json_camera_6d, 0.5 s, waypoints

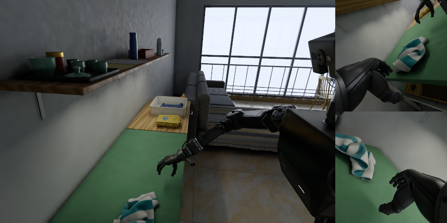R -8 321 964, -28 91 31, -95 -23 -19, 57, tips 13 4 104, 18 74 106, 3 74 105, -10 75 102, -23 76 91. L -117 460 590, -22 78 59, 54 60 -59, 57, tips 13 -4 104, 18 -74 105, 3 -74 105, -10 -75 102, -22 -74 91. Base. Camera 1500, 2 -94 -35
{"right": {"position": [-0.008, 0.321, 0.964], "rotation": [0.099, 0.347, -0.933, -0.954, -0.234, -0.189], "gripper": 0.057, "thumb": [0.013, 0.004, 0.104], "index": [0.018, 0.074, 0.106], "middle": [0.003, 0.074, 0.105], "ring": [-0.010, 0.075, 0.102], "little": [-0.023, 0.076, 0.091]}, "left": {"position": [-0.117, 0.460, 0.590], "rotation": [0.812, -0.191, 0.551, 0.542, 0.596, -0.592], "gripper": 0.057, "thumb": [0.013, -0.004, 0.104], "index": [0.018, -0.074, 0.105], "middle": [0.003, -0.074, 0.105], "ring": [-0.010, -0.075, 0.102], "little": [-0.022, -0.074, 0.091]}, "base": [0.000, 0.000, 0.000]}

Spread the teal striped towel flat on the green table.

{"right": {"position": [-0.008, 0.321, 0.964], "rotation": [0.099, 0.347, -0.933, -0.954, -0.234, -0.188], "gripper": 0.057, "thumb": [0.013, 0.004, 0.104], "index": [0.018, 0.074, 0.106], "middle": [0.003, 0.075, 0.105], "ring": [-0.010, 0.075, 0.102], "little": [-0.023, 0.077, 0.092]}, "left": {"position": [-0.102, 0.457, 0.622], "rotation": [0.819, -0.183, 0.544, 0.419, 0.838, -0.350], "gripper": 0.057, "thumb": [0.013, -0.004, 0.104], "index": [0.018, -0.074, 0.105], "middle": [0.004, -0.074, 0.105], "ring": [-0.010, -0.075, 0.102], "little": [-0.022, -0.074, 0.091]}, "base": [0.000, 0.000, 0.000]}
